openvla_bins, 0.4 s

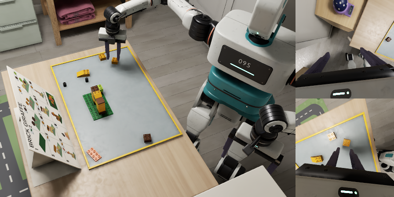R -178 -214 1617, -7 63 77, 99 11 0, 42. L 314 216 1025, -6 63 77, -81 -48 33, 128. Base. Camera 1193, 6 -63 -77

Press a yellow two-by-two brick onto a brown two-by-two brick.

132 119 147 126 134 136 83 128 128 128 128 128 128 255 128 128 128
